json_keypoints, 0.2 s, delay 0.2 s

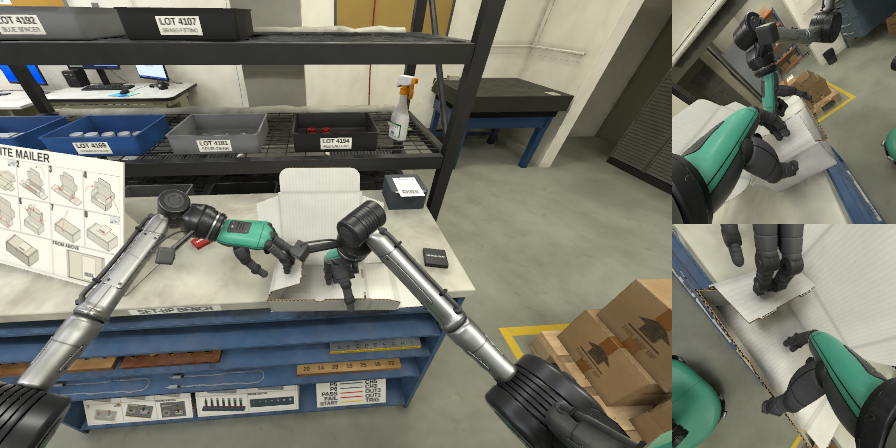R 451 -77 235, -30 -9 -95, 92 24 -32, 95, tips 17 -5 124, 24 106 124, 6 105 125, -10 40 66, -22 39 60. L 494 62 284, -4 -34 -94, 11 93 -35, 41, tips 15 -19 125, 23 -74 125, 7 -75 125, -10 -40 66, -21 -39 59. Base. Head -8 36. Camera 106 -12 710, 77 -11 -63, -14 -99 1
{"right": {"points": [487.9, -66.0, 348.3, 398.6, -90.8, 252.8, 504.3, -62.6, 216.3], "thumb": [17.4, -5.2, 123.8], "index": [23.7, 105.6, 124.0], "middle": [6.2, 104.6, 124.5], "ring": [-9.9, 40.1, 66.2], "little": [-21.7, 38.9, 60.0]}, "left": {"points": [499.5, 103.4, 396.9, 497.6, 90.2, 273.9, 490.6, 33.8, 294.9], "thumb": [15.1, -18.8, 124.6], "index": [23.4, -73.8, 125.3], "middle": [6.5, -74.8, 125.0], "ring": [-9.8, -40.3, 66.0], "little": [-21.3, -39.3, 59.5]}, "base": [0.0, 0.0, 0.000], "head": [-0.141, 0.628]}

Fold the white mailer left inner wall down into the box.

{"right": {"points": [491.7, -66.6, 335.3, 417.8, -86.8, 235.8, 484.0, -68.8, 210.0], "thumb": [23.6, 43.4, 116.8], "middle": [6.8, 108.6, 125.2], "ring": [-9.9, 40.1, 66.1], "little": [-21.2, 38.7, 60.3]}, "left": {"points": [502.1, 102.3, 394.9, 500.0, 89.9, 271.6, 493.0, 32.4, 293.0], "thumb": [15.3, -18.5, 124.9], "index": [24.0, -75.8, 125.3], "middle": [6.6, -75.2, 125.1], "little": [-21.0, -39.3, 59.6]}, "base": [0.1, 0.0, 0.000]}
